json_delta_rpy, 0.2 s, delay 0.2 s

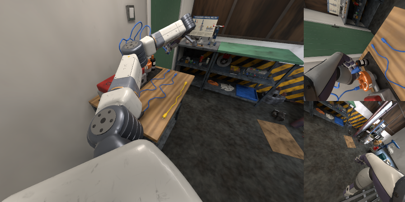R 574 -116 138, 0 0 -100, 100 0 0, 96, tips 15 -12 123, 21 106 124, 4 106 125, -13 107 122, -28 104 102. L 525 720 243, -45 44 -78, -75 -66 6, 11, tips 16 -36 124, 21 -62 126, 4 -61 125, -13 -56 122, -27 -58 110. Base. Head 64 43. Camera 86 74 482, 32 65 -69, 90 -44 0

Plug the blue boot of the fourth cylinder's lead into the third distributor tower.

{"left": {"position": {"x": -19.3, "y": 31.4, "z": 6.2}, "rotation": {"roll": 5.4, "pitch": 5.6, "yaw": 0.2}, "grip": 0.00}}
